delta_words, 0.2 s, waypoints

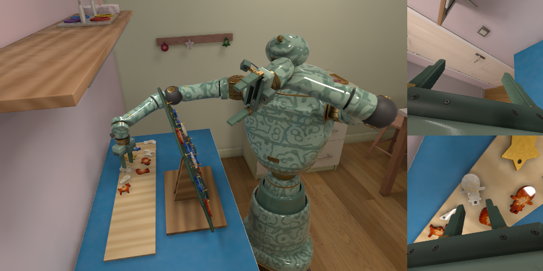R -410 802 1170, 0 100 0, 46 0 89, 41. L 70 300 684, -72 16 -68, -11 94 33, 110. Base. Camera 862, -2 49 87, 100 4 0

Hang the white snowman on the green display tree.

R down 26 tipaway 0 L right 0 open 1
